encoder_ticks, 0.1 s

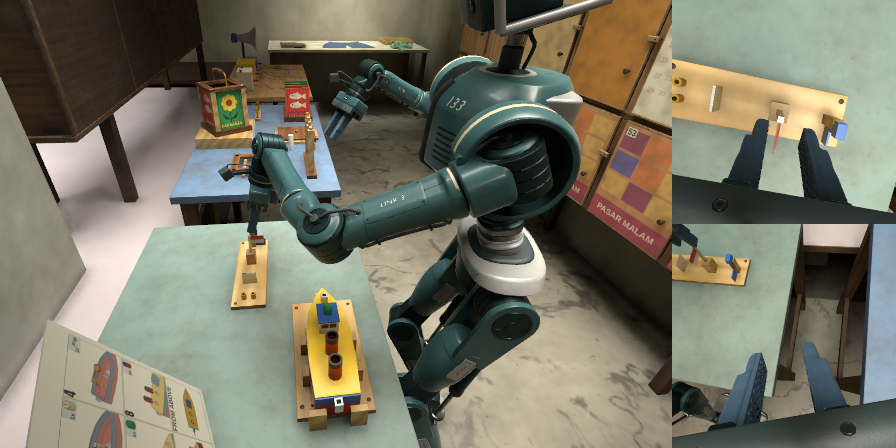R joints 3 66 14 132 -100 81 2, 401 -295 1063, 50 34 -80, 57 -82 0, 33. L joints 63 8 -65 76 -137 97 70, 554 24 930, 26 7 -96, 24 -97 0, 28. Torso joints 438. Base. Camera 253 775 1441, 10 -83 -54, -99 -13 2
2077,2794,2207,3553,907,2970,2074,33,2766,2139,1309,2911,493,3146,2848,28,438,0,0,2048

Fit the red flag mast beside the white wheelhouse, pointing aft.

2074,2793,2207,3553,905,2968,2073,33,2774,2130,1303,2887,501,3137,2857,28,439,0,0,2048
